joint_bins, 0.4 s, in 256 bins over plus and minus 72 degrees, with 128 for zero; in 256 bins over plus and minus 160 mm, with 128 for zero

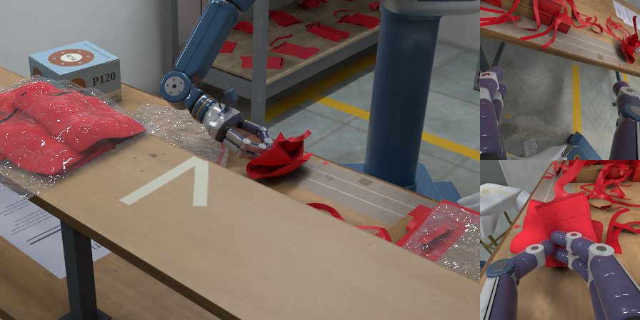R joints 98 53 51 61 -82 -47, 581 -485 798, 57 75 -35, 80 -60 0, 0, tips 0 -14 144, 12 -2 145, -12 -1 144. L joints 135 -5 101 99 -45 -25, 642 36 911, 43 -70 -57, -66 -68 33, 126, tips 0 75 145, 12 -74 147, -12 -74 147. Torso joints 635. Camera 2009 -676 1598, -87 8 -49, 9 100 2

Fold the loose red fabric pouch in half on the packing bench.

128 129 128 126 128 128 0 128 128 128 128 128 128 128 128 128 128 128 128 128 128 128 255 128 128 128 128 128 128 128 128 128 128
